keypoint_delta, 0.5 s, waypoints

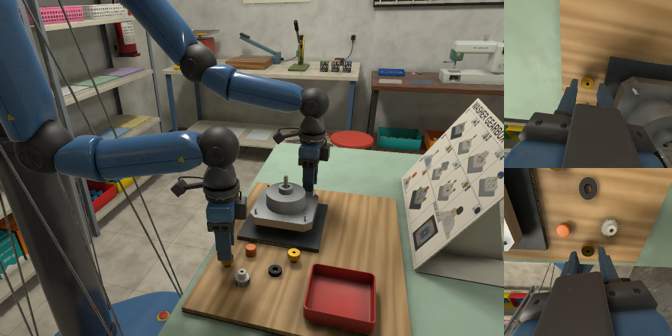R -67 465 577, 0 100 0, -5 0 -100, 38. L 145 466 840, 0 100 0, -34 0 -94, 38. Base. Camera 1367, -1 44 90, 100 3 0

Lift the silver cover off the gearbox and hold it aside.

R500434500500500500500500500 L470410460496500487504500513 B500500500
